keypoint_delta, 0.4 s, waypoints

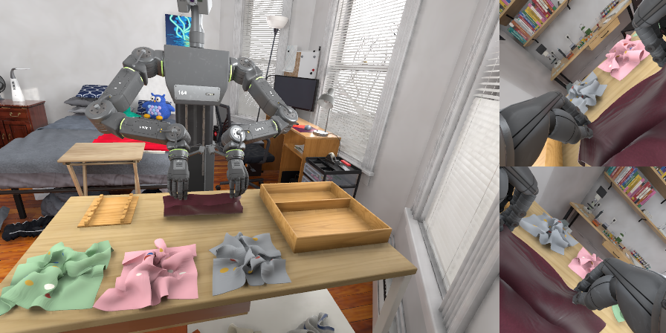R -181 402 713, 2 100 -7, 25 -8 -97, 0, tips 13 33 105, 18 43 106, 3 41 106, -11 38 102, -23 40 92. L -24 402 749, 2 100 -8, -25 8 96, 0, tips 13 -32 105, 18 -44 106, 4 -41 106, -11 -38 102, -23 -40 92. Base. Camera 499, 3 37 93, 100 -8 0

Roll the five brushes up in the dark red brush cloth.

R490478539502500492502498492t506543471i496475486m502486492r500501500l500501500 L489478543503499490503497490t506458472i498524487m501515492r500500500l500499500 B500500500
